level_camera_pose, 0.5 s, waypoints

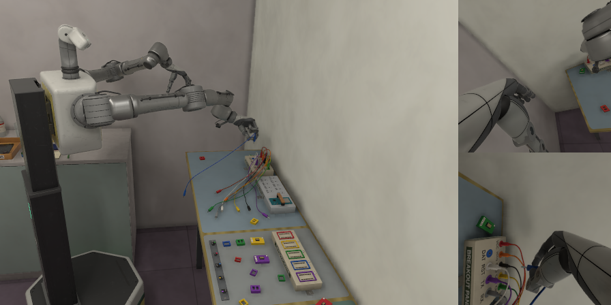R 173 744 1766, 55 63 -55, 75 -7 66, 0, tips 18 40 121, 19 60 123, 7 49 68, -11 47 60. L -240 567 1975, 0 100 0, -84 0 -54, 104, tips 9 10 133, 25 -112 135, 7 -113 135, -11 -113 131. Base. Camera 901, 2 42 91, 100 -5 0
R543686691555563445575493566000t500500500i500500500m500500500r500500500 L440642744500600500416500446104t500500500i500500500m500500500r500500500 B500500500

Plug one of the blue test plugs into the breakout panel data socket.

R546697693556563446574491567000t498517493i503485492m500500499
